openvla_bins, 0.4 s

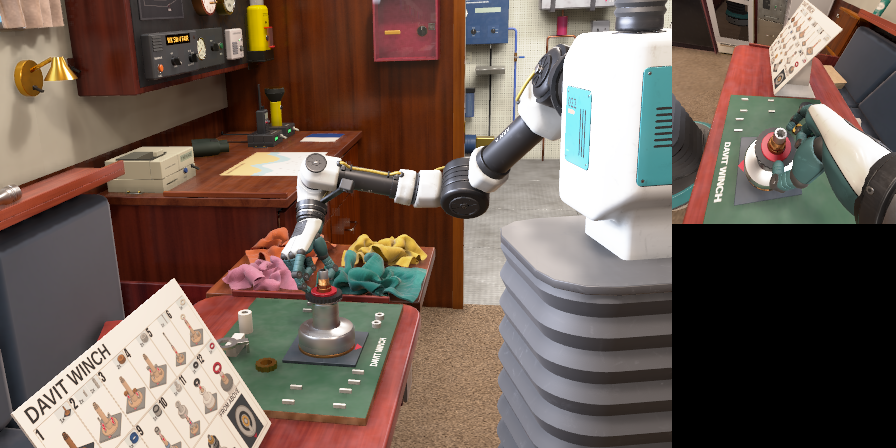R -31 123 1434, 35 94 3, -61 25 -75, 36, tips 16 14 109, 15 84 115, 6 45 63, -10 43 56, -22 41 51. Base. Camera 677, -4 -96 -28

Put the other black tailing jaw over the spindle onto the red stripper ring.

110 99 130 128 128 128 93 127 127 130 128 125 126 128 128 135 128 126 132 128 126 132 128 128 128
